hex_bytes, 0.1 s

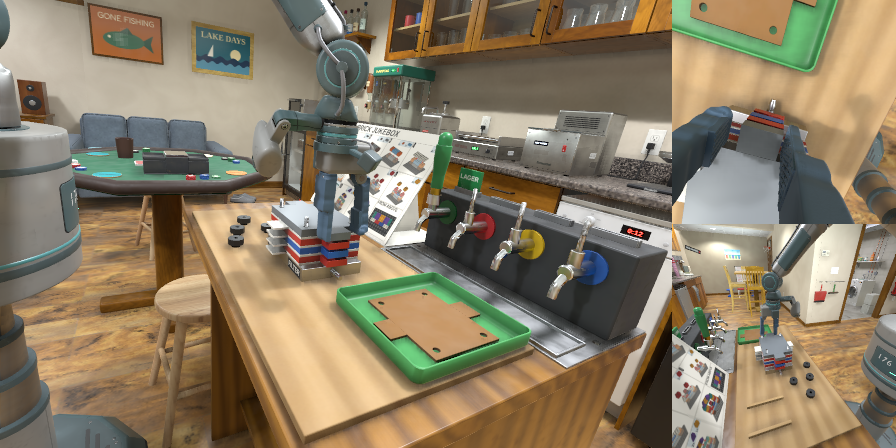R 6 193 558, 0 100 0, -88 0 -48, 51. Camera 295, 3 30 95, 99 -10 0

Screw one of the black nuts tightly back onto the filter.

7F88007868008008008AB
